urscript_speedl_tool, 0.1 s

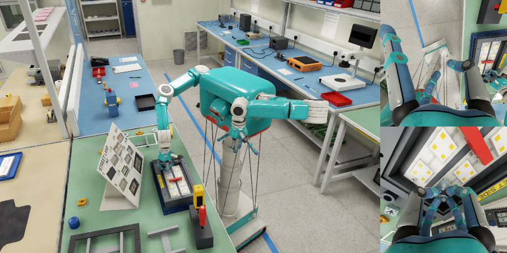R -157 1006 1184, -1 100 1, -96 -1 -29, 19, tips 0 -16 123, 16 0 123, 0 16 123, -16 0 123. L 195 761 1024, 1 100 1, -57 1 -82, 22, tips 0 18 123, 95 0 110, 0 -18 124, -96 0 108. Base. Camera 1071, -1 53 85, 100 3 0

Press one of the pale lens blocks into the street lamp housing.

speedl(in_tool([0.001, -0.003, 0.025, 0.00, 0.00, 0.00]), a=5) # right
rq_move(216) # right
set_thumb([0.000, 0.000, 0.000]) # right
set_index([0.000, 0.000, 0.000]) # right
set_middle([0.000, 0.000, 0.000]) # right
set_ring([0.000, 0.000, 0.000]) # right
speedl(in_tool([0.000, 0.000, 0.000, 0.00, 0.00, 0.00]), a=5) # left
rq_move(210) # left
set_thumb([0.000, 0.000, 0.000]) # left
set_index([0.000, 0.000, 0.000]) # left
set_middle([0.000, 0.000, 0.000]) # left
set_ring([0.000, 0.000, 0.000]) # left
set_base([0.000, 0.000, 0.00])
